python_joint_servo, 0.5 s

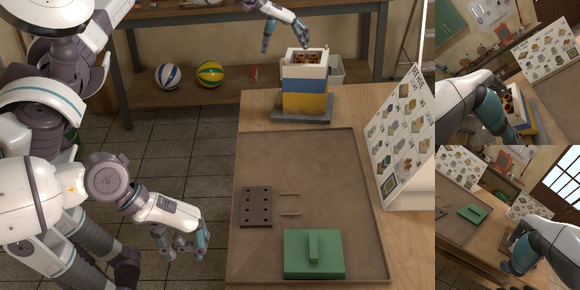R joints 88 122 -63 141 81 -53 37, 396 -499 281, -1 0 -100, 99 -13 -1, 21, tips 21 29 153, 23 86 155, 9 55 93. L joints 142 72 -117 106 79 -53 34, 740 416 295, 6 -3 -100, -99 9 -6, 119, tips 22 13 152, 30 -129 154, 5 -128 155. Torso joints 487. Base. Camera 516 -1236 1054, -3 82 -57, 99 -4 -10
right.servo_j([1.536, 2.125, -1.097, 2.465, 1.420, -0.933, 0.647])
right.gripper.move(0.021)
right.move_thumb(0.021, 0.029, 0.153)
right.move_index(0.023, 0.086, 0.155)
right.move_middle(0.009, 0.055, 0.093)
left.servo_j([2.483, 1.255, -2.046, 1.849, 1.380, -0.928, 0.587])
left.gripper.move(0.119)
left.move_thumb(0.022, 0.013, 0.152)
left.move_index(0.030, -0.129, 0.154)
left.move_middle(0.005, -0.128, 0.155)
torso.move(0.487)
base.move(0.000, 0.000, 0.000)

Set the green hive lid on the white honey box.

right.servo_j([1.536, 2.125, -1.098, 2.463, 1.420, -0.932, 0.645])
left.servo_j([2.469, 1.226, -2.031, 1.883, 1.344, -0.940, 0.663])
left.gripper.move(0.099)
left.move_thumb(0.022, -0.002, 0.153)
left.move_index(0.030, -0.118, 0.155)
left.move_middle(0.005, -0.119, 0.155)
